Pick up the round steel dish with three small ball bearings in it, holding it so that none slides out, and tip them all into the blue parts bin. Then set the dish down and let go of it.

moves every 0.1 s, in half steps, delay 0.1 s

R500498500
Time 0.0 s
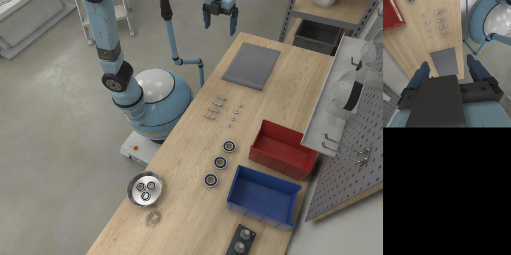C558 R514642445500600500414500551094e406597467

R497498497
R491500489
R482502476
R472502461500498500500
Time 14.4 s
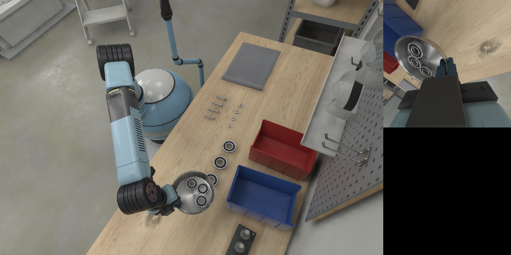C558 R477701298530594514414533460007e427631397

R608488481501514498500
R608490481501512496500
R602496480501512496500
R597500480499512498500
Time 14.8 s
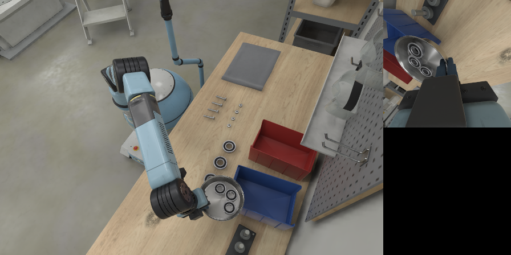C558 R496700295531594512411533468007e438643391

R586502483499508498500
R575502486501504496500
R558504486501502496500
R545502488
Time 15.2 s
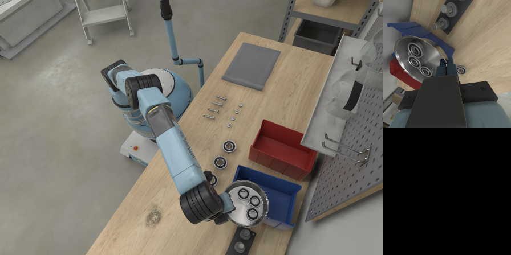C558 R513702291531595510410533472007e444658384

R531500494
R518498497
R509496498
hold
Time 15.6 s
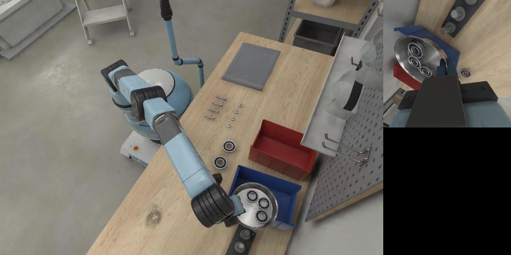C558 R517703290531595510410533472007e445665380

hold
hold
R500492500499500498500
R498488499496500501500
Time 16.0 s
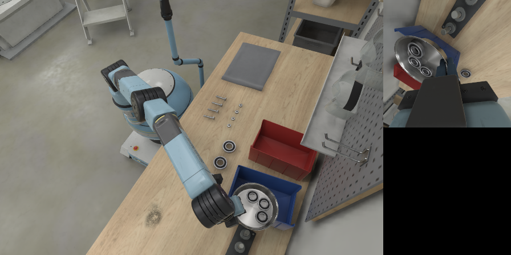C558 R517703290531595510410533472007e446665380

R496482501488500505500
R495478503483500510500
R494472505477500514500
R493472504474500519500
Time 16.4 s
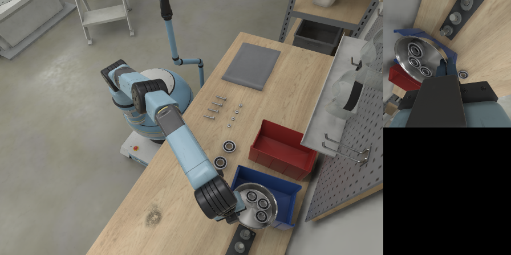C558 R516700290523597498407521469007e448657387

R491466508471500521500e537454567
R493464508469500520500e539456572
R497464512469500522500e535460573
R500466515469500522500e534466570
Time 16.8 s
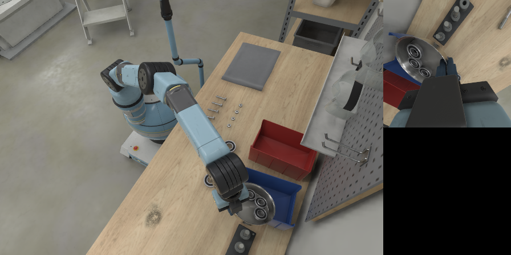C558 R514694292504596473406494467007e456649402

R508468517469500522500e536474571
R509468519469500522500e536480569
R515472521469500522500e538488569
R516472523469500522500e541496568
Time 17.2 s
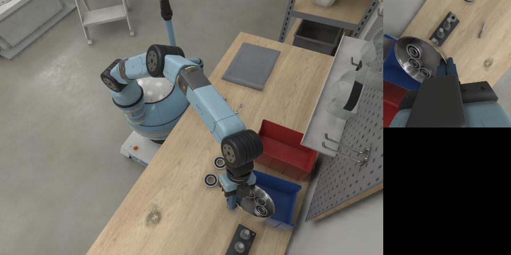C558 R516689295487587452409471471007e464645416

R520476525469500522500e544502569
R519478526469500522500e544508569
R521484527469500522500e547516568
R521486529469500522500e547524568
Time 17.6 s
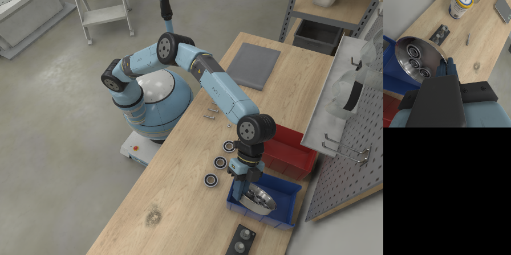C558 R520685300474570434416450480007e474647430

R523492530468500524500e549532566
R523494530468500524500e549540566
R525500530470500523500e551548563
R523500530471500521500e548552558
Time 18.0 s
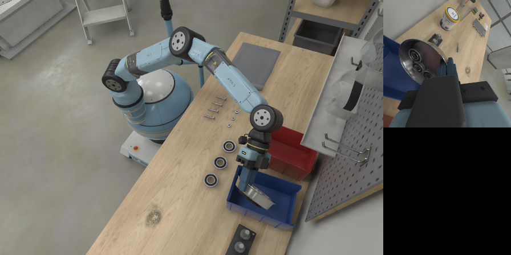C558 R524685305464551422425435492007e484655444

R521502529472500519500e543552552
R519500526474500519500e539552547
R518500524476500518500e533552539
R517500522479500515500
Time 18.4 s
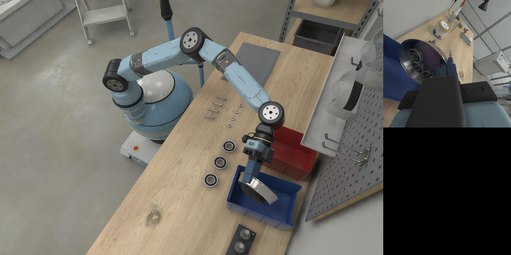C558 R529686311458530414435424505007e492666454

R513500518482500513500
R513498518484500512500
R511500514486502511500
R509500513487502509500
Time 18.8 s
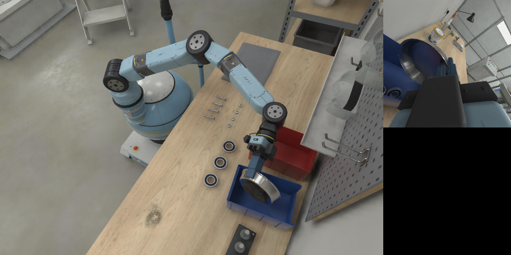C558 R531687314456516412442420514007e497674459

R508500509490500507500
R506496508492500506500
R501498504494500505500
R501498502495500503500
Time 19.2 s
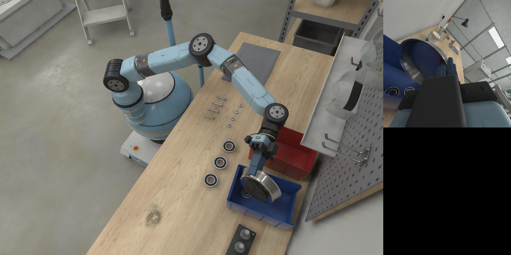C558 R533687316455509411446418519007e499679461

hold
R500496500498500501500
hold
hold
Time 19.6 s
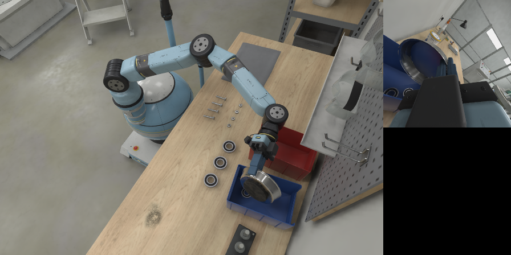C558 R533687316455508411446418520007e499680462

R499488502
R496478499502500499500
R485464494508498494500
R471456485513496491500
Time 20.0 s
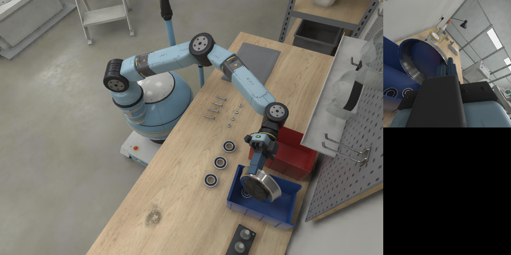C558 R530682315456513411444419516007e497675461

R451456482520494487500
R436460477528494483500
R421466477530494482500
R419478478532492482500
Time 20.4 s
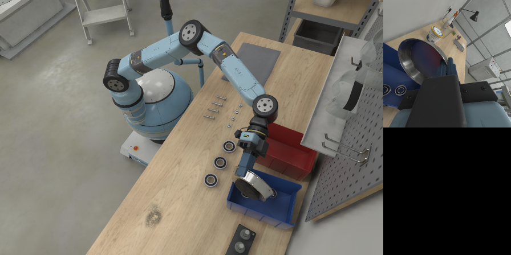C558 R518676310462533413436423499007e486654458

R416488482532492482500
R414496481533492480500
R416504482533492480500
R415508484533492480500
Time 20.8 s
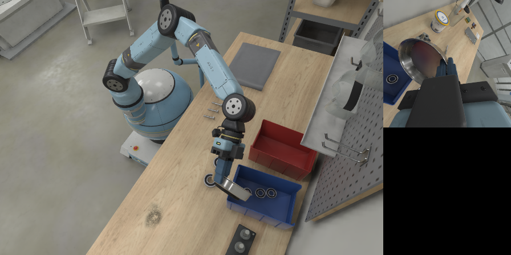C558 R500676306473557423427435478007e468632451

R417516484533492480500
R417520486533494480500
R418526489532494482500
R422528490533492480500e419462449
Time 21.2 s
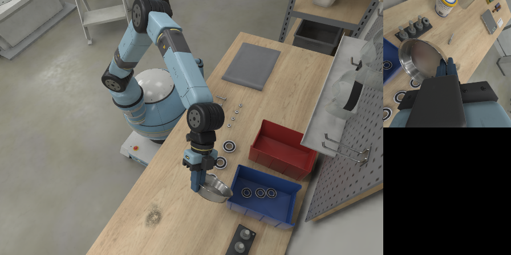C558 R482681303486577438421453460007e448619441

R424534490533492480500
R423538492533494480500
R424544497533494480500
R428546498533492480500
